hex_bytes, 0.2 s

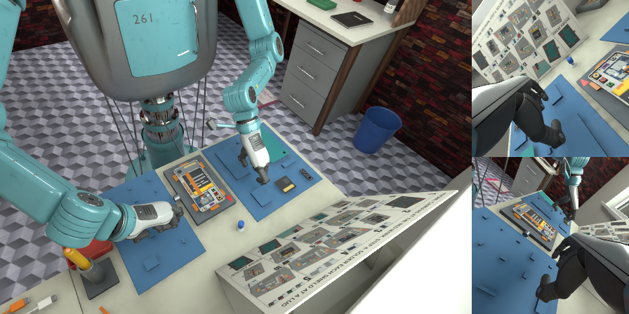R -125 584 245, 0 100 0, 86 0 51, 25, tips 16 19 106, 17 74 107, 7 44 74. L 97 601 429, 1 100 1, -58 0 81, 30, tips 16 -16 107, 16 -78 108, 6 -43 74. Base. Camera 641, 7 77 63, 100 -9 0

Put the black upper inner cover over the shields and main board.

800800800800800800BD78008008008008008008008008006796917FF80B81C801B0D800800800800800800800800800800800800
